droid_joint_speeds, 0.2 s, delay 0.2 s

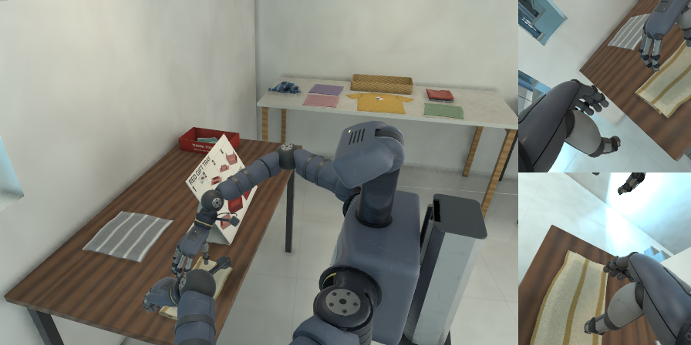R joints 91 31 -103 91 112 -38 -31, 544 -3 872, 2 10 -99, 20 98 10, 87, tips 15 -4 124, 21 98 126, 4 97 125, -13 98 122, -28 99 105. L joints 85 70 -80 134 57 -65 53, 478 210 960, 14 -4 -99, -95 28 -14, 52, tips 15 -13 124, 21 -80 125, 4 -80 126, -13 -80 122, -27 -83 110. Torso joints 619. Base. Camera 46 696 1703, 32 -80 -50, -93 -36 -1

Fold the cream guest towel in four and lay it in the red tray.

[-0.07, -0.36, -0.01, -0.45, 0.21, -0.33, -0.51, 0.09, 0.000, 0.000, 0.000, 0.000, 0.000, 0.000, 0.000, 0.000, 0.000, 0.000, 0.000, 0.000, 0.000, 0.000, 0.000, 0.02, 0.02, 0.02, 0.01, 0.04, -0.01, -0.02, 0.46, 0.000, 0.000, 0.000, 0.000, 0.000, 0.000, 0.000, 0.000, 0.000, 0.000, 0.000, 0.000, 0.000, 0.000, 0.000, -0.010, 0.000, 0.000, 0.00]
